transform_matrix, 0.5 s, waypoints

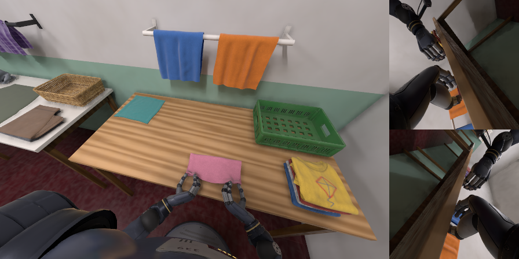R 359 -102 34, 100 7 3, -7 100 1, 26, tips 15 26 124, 21 67 125, 4 67 125, -13 67 122, -28 69 109. L 351 95 35, 100 0 4, 0 100 0, 27, tips 15 -26 125, 21 -68 125, 4 -68 125, -12 -68 122, -27 -70 109. Base. Head 14 48. Camera 126 19 628, 65 16 -74, 24 -97 0
right matrix: 0.026 -0.068 0.997 0.359 0.007 0.998 0.067 -0.102 -1.000 0.005 0.026 0.034; gripper: 0.026; thumb: 0.015 0.026 0.124; index: 0.021 0.067 0.125; middle: 0.004 0.067 0.125; ring: -0.013 0.067 0.122; little: -0.028 0.069 0.109
left matrix: 0.035 -0.005 0.999 0.351 -0.002 1.000 0.005 0.095 -0.999 -0.002 0.035 0.035; gripper: 0.027; thumb: 0.015 -0.026 0.125; index: 0.021 -0.068 0.125; middle: 0.004 -0.068 0.125; ring: -0.012 -0.068 0.122; little: -0.027 -0.070 0.109
base: 0.000 0.000 0.000
head: 0.243 0.839

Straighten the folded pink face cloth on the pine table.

right matrix: 0.025 -0.064 0.998 0.348 0.006 0.998 0.064 -0.103 -1.000 0.004 0.025 0.036; middle: 0.004 0.068 0.125; ring: -0.013 0.068 0.122
left matrix: 0.033 -0.005 0.999 0.340 0.007 1.000 0.005 0.095 -0.999 0.007 0.033 0.037; thumb: 0.015 -0.026 0.124
head: 0.240 0.839
